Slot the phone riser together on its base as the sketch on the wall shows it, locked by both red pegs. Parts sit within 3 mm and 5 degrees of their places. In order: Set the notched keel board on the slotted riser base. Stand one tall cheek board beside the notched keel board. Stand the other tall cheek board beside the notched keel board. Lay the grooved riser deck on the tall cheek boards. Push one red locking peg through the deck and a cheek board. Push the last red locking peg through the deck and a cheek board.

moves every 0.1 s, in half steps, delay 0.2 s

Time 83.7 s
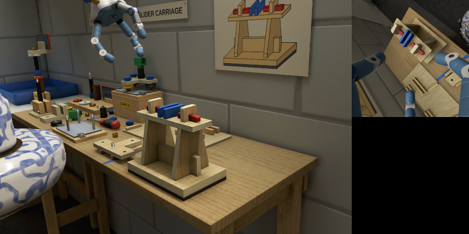C516 R472512441547581465440558555088t500447646i545526646m455526647e389433410

done
